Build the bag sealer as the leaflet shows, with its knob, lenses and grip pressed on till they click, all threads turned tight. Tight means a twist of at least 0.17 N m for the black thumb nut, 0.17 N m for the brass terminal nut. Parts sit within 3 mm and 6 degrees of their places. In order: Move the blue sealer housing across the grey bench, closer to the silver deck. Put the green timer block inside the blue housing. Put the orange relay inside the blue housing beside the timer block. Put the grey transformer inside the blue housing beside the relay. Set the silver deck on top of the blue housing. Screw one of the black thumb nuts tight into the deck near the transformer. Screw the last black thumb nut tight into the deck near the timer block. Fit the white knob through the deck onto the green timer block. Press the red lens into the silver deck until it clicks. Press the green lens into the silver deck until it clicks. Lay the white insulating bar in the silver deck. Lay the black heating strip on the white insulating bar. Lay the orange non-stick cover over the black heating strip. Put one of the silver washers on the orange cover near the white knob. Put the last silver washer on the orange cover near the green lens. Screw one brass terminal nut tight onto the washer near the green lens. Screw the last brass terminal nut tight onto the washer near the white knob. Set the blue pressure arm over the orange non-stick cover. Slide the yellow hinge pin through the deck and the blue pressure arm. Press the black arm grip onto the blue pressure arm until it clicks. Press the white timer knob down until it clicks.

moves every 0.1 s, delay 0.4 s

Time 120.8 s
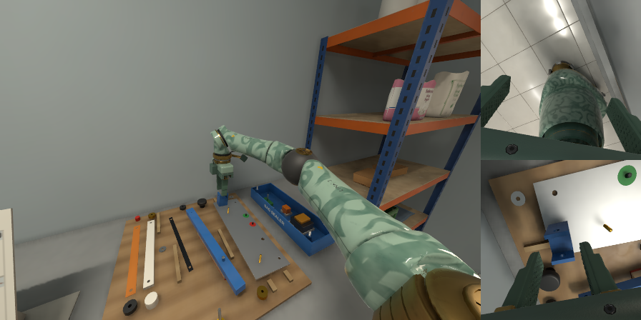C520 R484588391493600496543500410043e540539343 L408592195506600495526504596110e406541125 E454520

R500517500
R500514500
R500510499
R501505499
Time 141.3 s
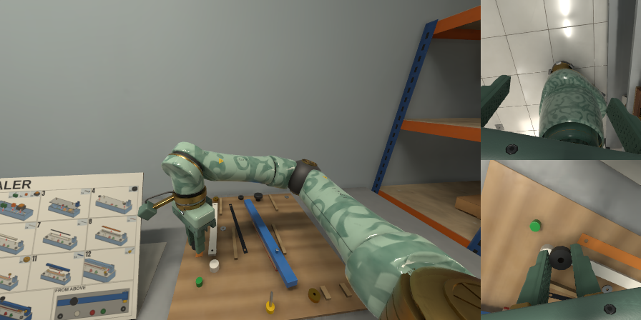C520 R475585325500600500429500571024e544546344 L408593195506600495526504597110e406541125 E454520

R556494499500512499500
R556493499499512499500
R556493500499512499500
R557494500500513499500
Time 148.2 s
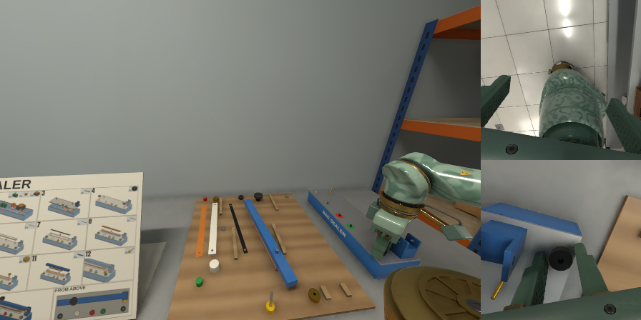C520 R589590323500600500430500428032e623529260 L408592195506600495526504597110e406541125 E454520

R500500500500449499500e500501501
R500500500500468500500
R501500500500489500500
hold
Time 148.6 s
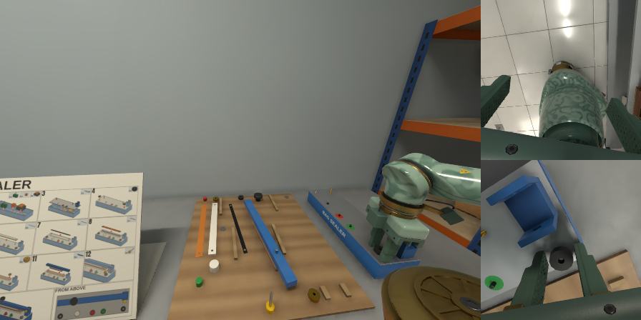C520 R589590323500600500504500400032e622528260 L408593195506600495526504596110e406541125 E454520

R500500500500500500468
hold
hold
hold
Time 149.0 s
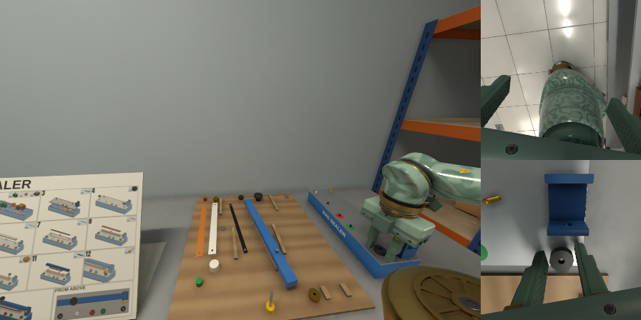C520 R589590323500600500532500405032e622527260 L408592195506600495526503597110e406541125 E454520

R500499500500504500500
R500499500500524500500
R500499500500544500500e503511500
R500499500500554500500
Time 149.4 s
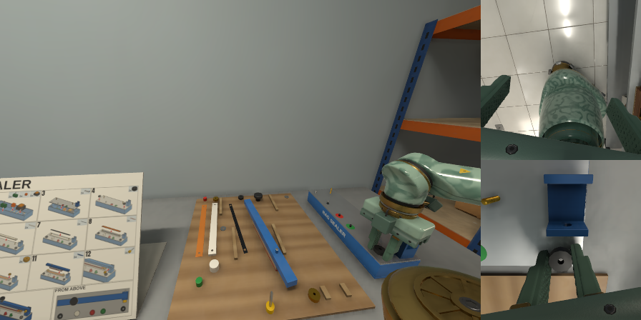C520 R589590323500600500532500405024e622527260 L408592195506600495526503597110e406541125 E454520

R500499500500556501500e503514501
R500499500500556501500
R500499500500556500500e503515501
R500499500500555500500
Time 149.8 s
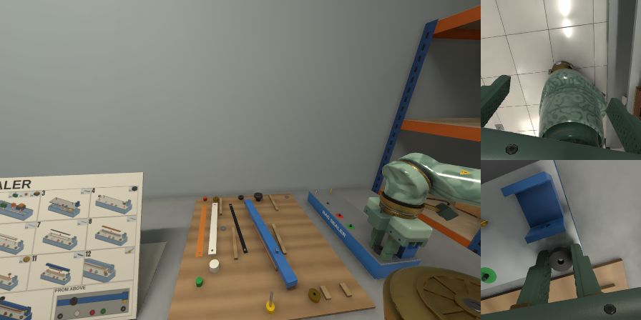C520 R589590323500600500478500402024e623531260 L408592195506600495526504596110e406541125 E454520

R500499500500555501500e502516502
R500499500500556501500
R500499500500556501500e501516502
R500499500500556501500
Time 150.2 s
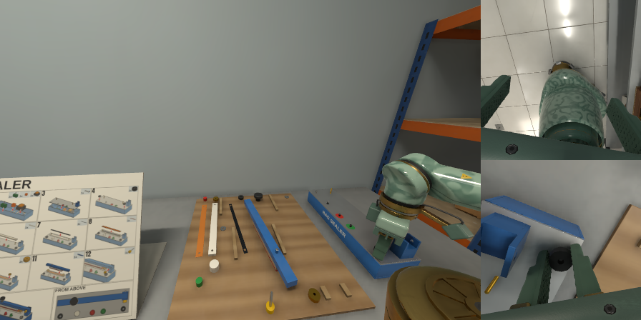C520 R589590323501600500413500451024e624537260 L408592195506600495526504597110e406541125 E454520

R500499500500556501500e501518503
R500499500500555501500
R500499500500555501500e501519503
R500498500500556501500
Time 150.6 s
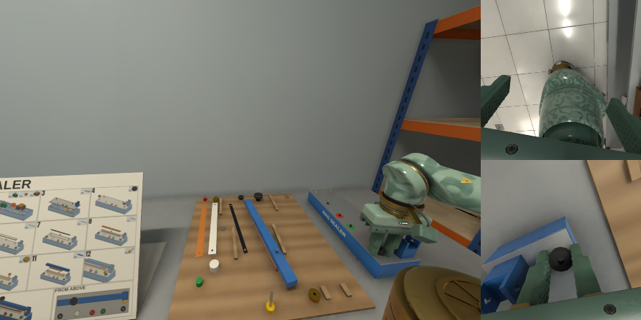C520 R589590323501600500405501532024e625543261 L408592195506600495526504597110e406541125 E454520

R500498500500556501500e499519505
R500498500501555501500
R500498500501556501500
R500498500500556501500
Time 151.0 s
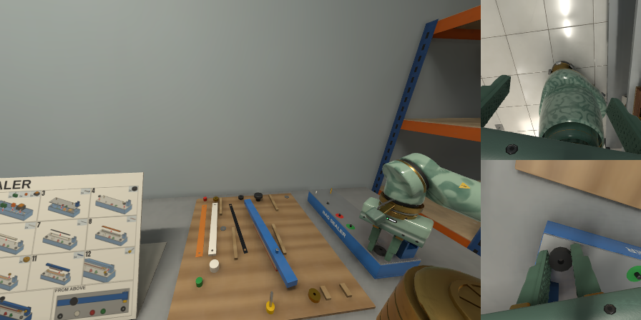C520 R589591323501600499460501592024e625551263 L408593195506600495526504596110e406541125 E454520

R500498500500555501500e500504500
R500498500500555500500e501498499
R500498500500552500500
R500498500500533500500
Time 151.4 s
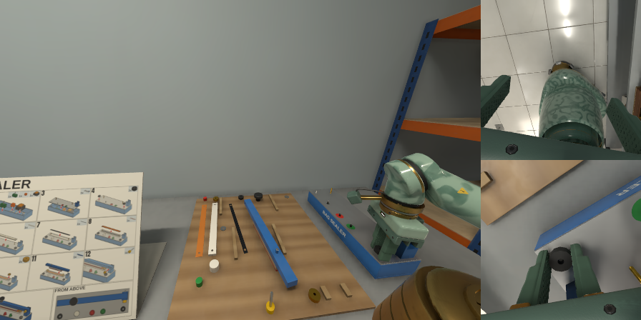C520 R589591323500600499542500591024e625557265 L408592195506600495526504596110e406541125 E454520

hold
hold
hold
R500498500500500500510
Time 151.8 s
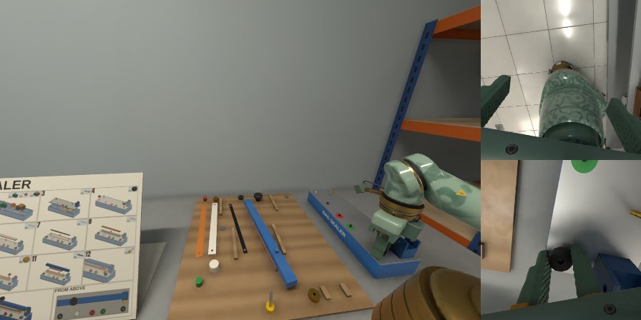C520 R589591323500600500590500543024e624559265 L408593195506600495526504597110e406541125 E454520

R500498500500500500508
hold
hold
R501500499500487500500
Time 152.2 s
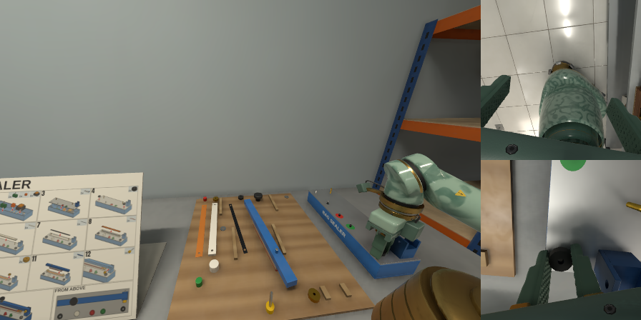C520 R589591323500600500591500542034e624559265 L408593195506600495526504597110e406541125 E454520

R500500499500465500500
R500500500500450500500
R500499500501445500500e501483494
R500499500501445500500
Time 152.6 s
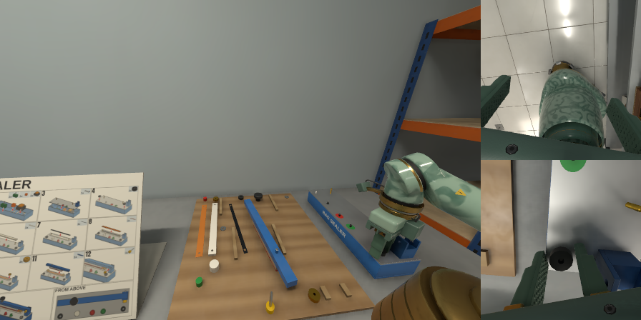C520 R589590323500600500587500548032e625558265 L408593195506600495526504596110e406541125 E454520

R500500500500445500500e501484495
R500500500500445500500
R501500500500445500500e500484496
R500499499501445500500
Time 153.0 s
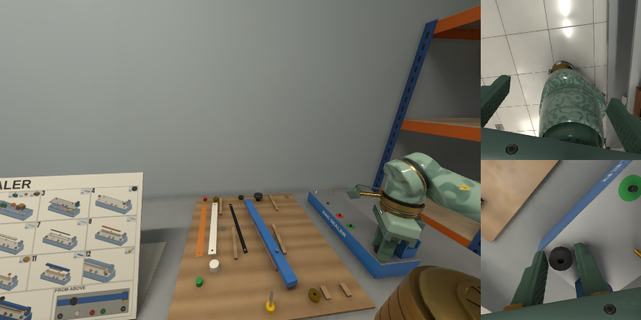C520 R589590323500600500527500596032e625550263 L408592195506600495526504597110e406541125 E454520

R500499500501445500500e499485496
R500500500500445500500
R500500500500445500500e499487498
R500500499501445500500
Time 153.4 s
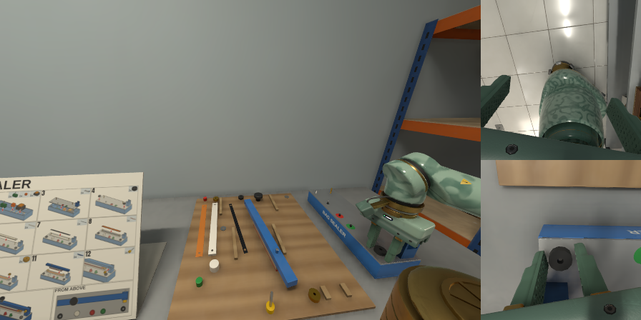C520 R589590323500600500448500585032e625542261 L408592195506600495526504597110e406541125 E454520

R501500499501445500500
R501499500500444500500e498486499
R500499500500444500500
R500500500501445500500e497489499
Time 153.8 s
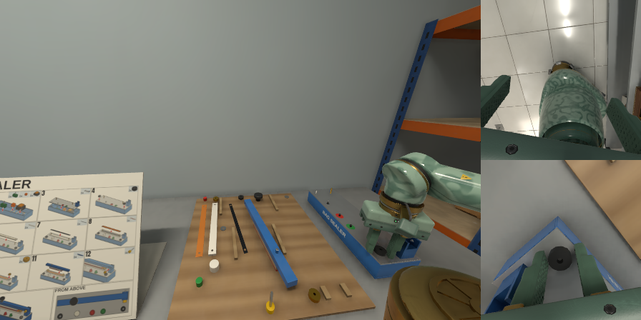C520 R589590323500600500402500519032e624536260 L408592195506600495526504596110e406541125 E454520

R500500500501445500500
R500500500500445500500e498491500
R500500500500445499500e499496500
R501499500501444500500e500500499
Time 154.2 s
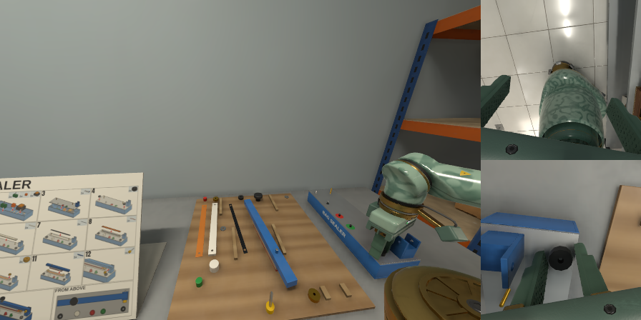C520 R589590323500600500420500440032e623530260 L408593195506600495526504596110e406541125 E454520

R501499499500445500500e500500499
R500500499500458500500
R500500500500479500500e500501500
hold
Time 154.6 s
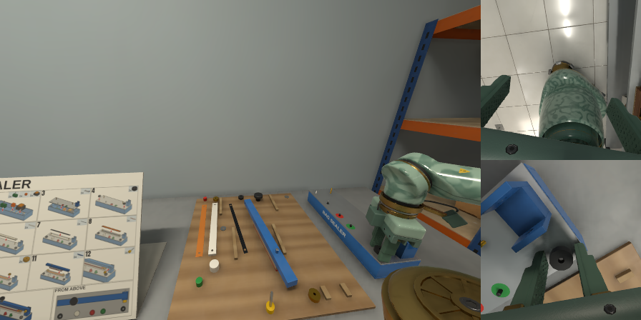C520 R589590323500600500491500400032e623528260 L408592195506600495526504597110e406541125 E454520

hold
R500500500500500500468
hold
hold
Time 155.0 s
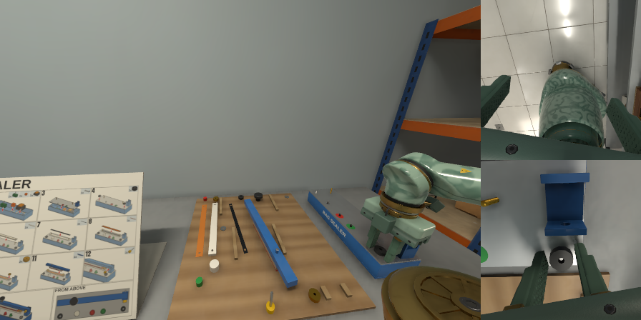C520 R589590323500600500530500405032e623528260 L408592195506600495526504596110e406541125 E454520

hold
R500500500500513500500
R500500500500535500500
R500500500500550500500e503512500
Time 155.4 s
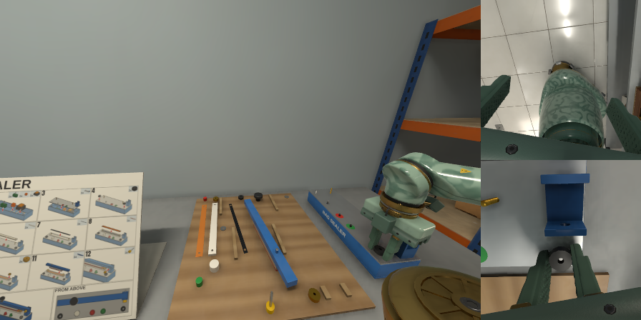C520 R589590323500600500530500405023e622528260 L408592195506600495526503597110e406541125 E454520

R500500500500555500500
R500500500500556501500e503514501
R500500500500556501500
R500499500500555501500e502515502
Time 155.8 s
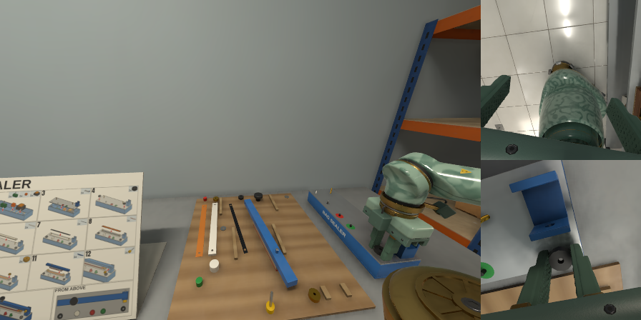C520 R589590323500600500486500401023e623530260 L408592195506600495526503596110e406541125 E454520

R500499500499555500500
R500499500499556501500e502516503
R500499500500556501500
R500499500500555500500e502517502
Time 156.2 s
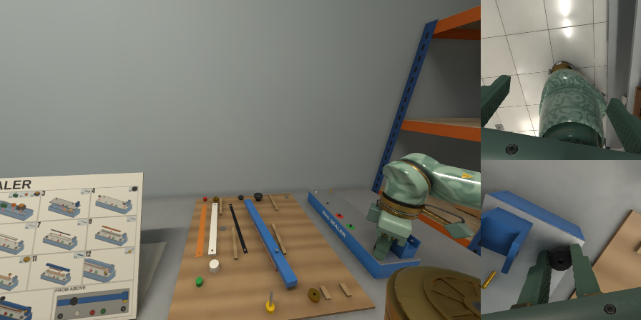C520 R589590323500600500417500444023e624536260 L408593195506600495526504596110e406541125 E454520

R500499500500555500500
R500499500500556501500e501518503
R500499499500556501500
R500499499500556501500e499518505
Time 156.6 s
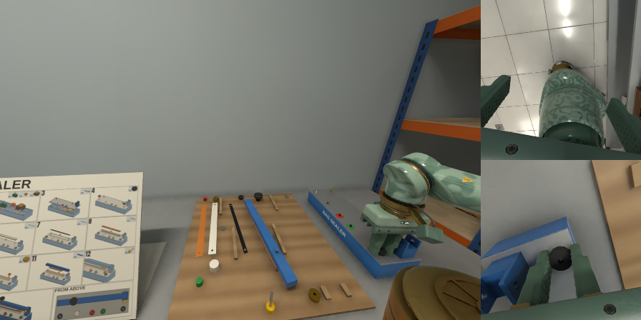C520 R589590323500600500403500524023e625542261 L408592195506600495526503597110e406541125 E454520

R500499500500556501500
R500499500500555501500e499519504
R500499500500555501500
R500499500500556501500
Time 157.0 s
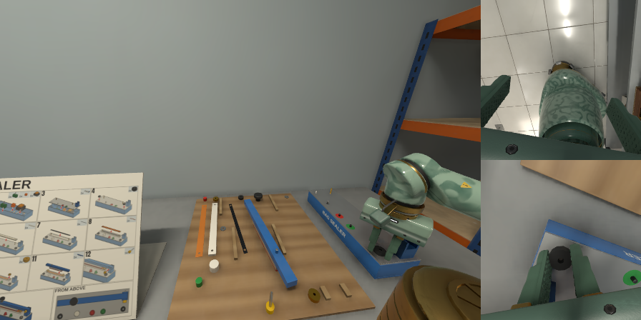C520 R589590323500600500453500588023e625550263 L408593195506600495526504596110e406541125 E454520

R500499500500556501500e499507502
R500499500500555501500e500500500
R500499500500555500500
R500499500500543500500
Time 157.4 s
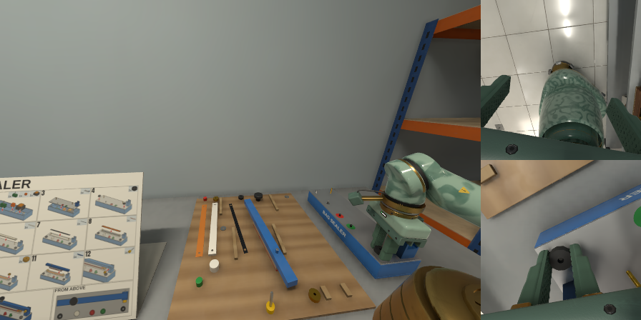C520 R589590323500600500534500594023e625557264 L408592195506600495526503597110e406541125 E454520

R500499500500521501500
hold
hold
R500499500500500500510
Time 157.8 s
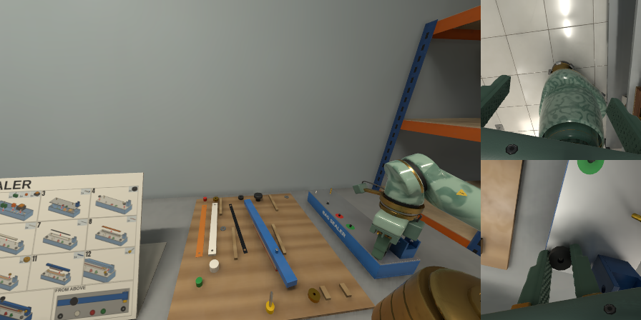C520 R589591323500600500590500544023e624559265 L408593195506600495526504597110e406541125 E454520

R500499500500500500509
hold
hold
R500499500500496500500
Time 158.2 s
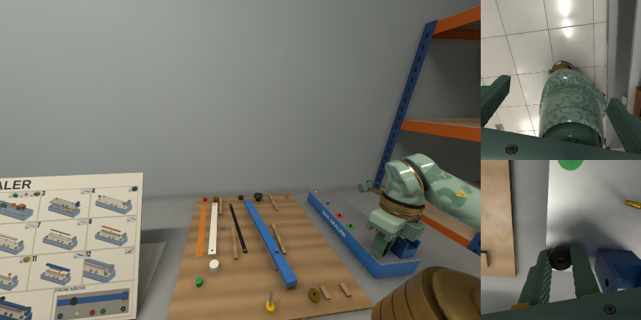C520 R589591323500600500592500540032e624559265 L408593195506600495526504597110e406541125 E454520

R500499500500477500500
R500500500500456500500
R501500499500446500500
R501500499501445500500
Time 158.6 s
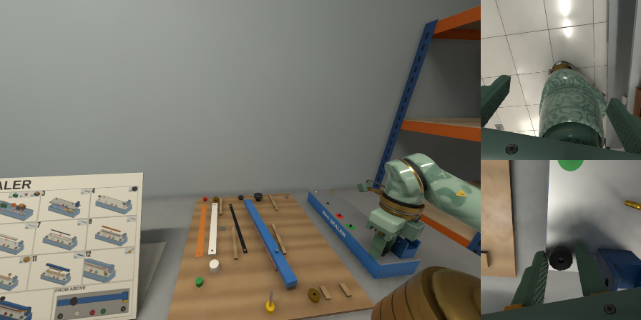C520 R589590323500600500591500542032e624559265 L408593195506600495526504597110e406541125 E454520

R500500500501445500500e500484495
R500500500500444500500
R500499500500445500500e500484497
R500499500501445500500
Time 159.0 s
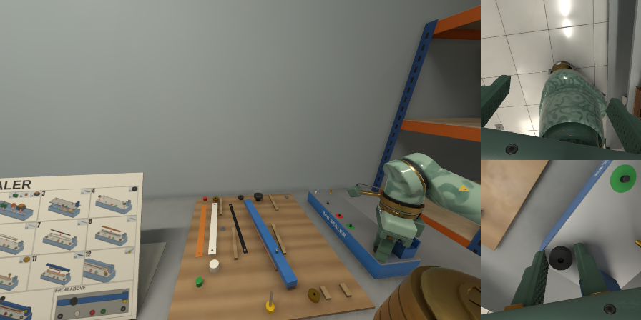C520 R589590323500600500540500592032e625551263 L408593195506600495526504597110e406541125 E454520

R500500500501445500500e499485497
R500500500501444499500
R501500500501444499500e498485498
R501499499500445500500
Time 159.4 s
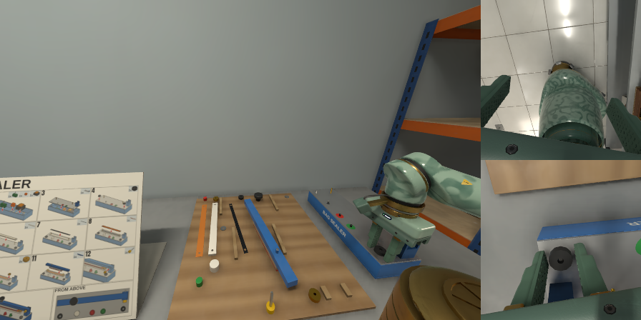C520 R589590323500600500458500591032e625544262 L408592195506600495526504597110e406541125 E454520

R500499499500445500500e498487498
R500500500500445500500
R500500500500445500500e498488499
R501499500501445500500
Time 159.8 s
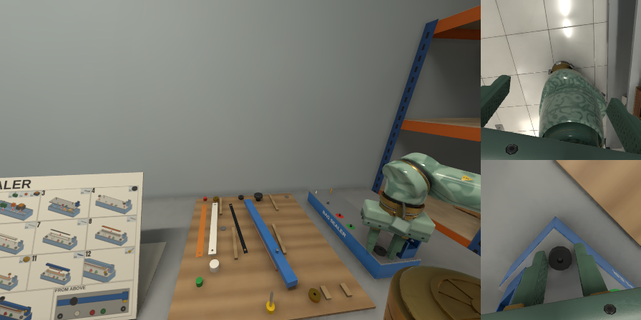C520 R589590323500600500405500530032e624536261 L408592195506600495526504596110e406541125 E454520

R500500500501444500500e497488498
R500500500500444500500
R500500500500445500500e498494500
R501499500500445500500e501500499
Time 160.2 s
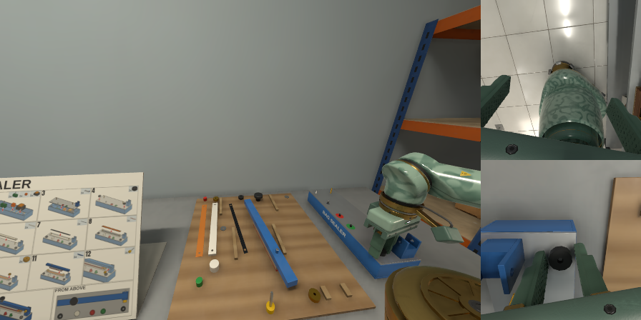C520 R589590323500600500414500450032e623531260 L408592195506600495526504597110e406541125 E454520

R501500500500445500500e501501500
R500500500501449500500e500500500
R500500500500467500500
R500499499500488500500
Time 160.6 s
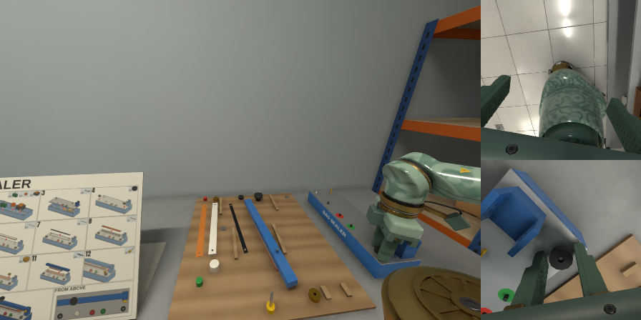C520 R589590323500600500480500402032e623528260 L408592195506600495526504596110e406541125 E454520

hold
R500500500500500500469
hold
hold
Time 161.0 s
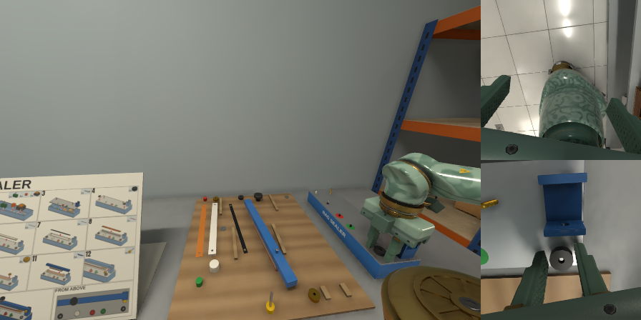C520 R589590323500600500529500404032e622527260 L408593195506600495526504597110e406541125 E454520

hold
R501500500500504500500
R501500500500524500500e502508500
R500500500500545500500
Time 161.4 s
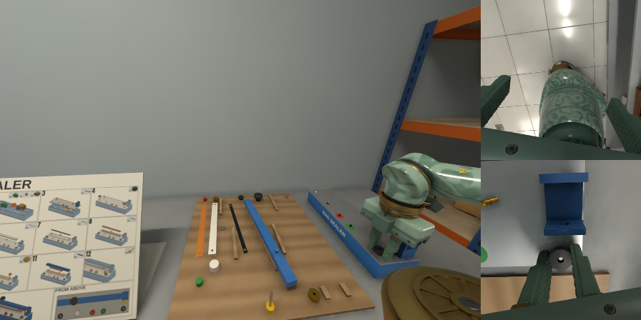C520 R589590323500600500529500404023e622527260 L408593195506600495526503597110e406541125 E454520

R500500500500554500500e503513501
R500500500500555500500
R500500500500556501500e502513501
R500500500500556501500e503516501
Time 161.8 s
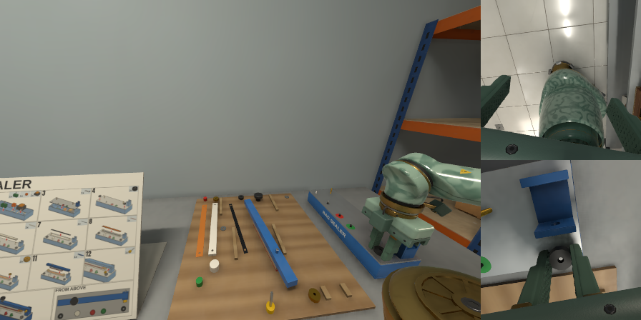C520 R589590323500600500495500400023e623529260 L408593195506600495526503596110e406541125 E454520

R500499500500555501500
R500499500500555501500e502515501
R500499500500556501500
R500499499500556501500e501516502
